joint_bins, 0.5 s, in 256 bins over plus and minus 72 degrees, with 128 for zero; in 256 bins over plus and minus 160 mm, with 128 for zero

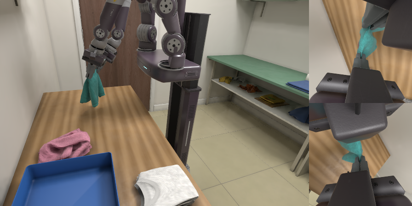R joints -32 -2 44 119 46 -19 -81, 394 -41 1007, 55 8 -83, 76 -44 47, 6. L joints -20 17 20 115 5 7 -100, 439 46 1009, 32 -13 -94, -84 41 -35, 4. Torso joints 762. Base. Camera 464 991 1326, -34 -82 -45, -93 35 5

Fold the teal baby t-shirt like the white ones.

128 133 127 125 119 123 116 19 131 120 136 137 119 106 155 4 128 128 128 128
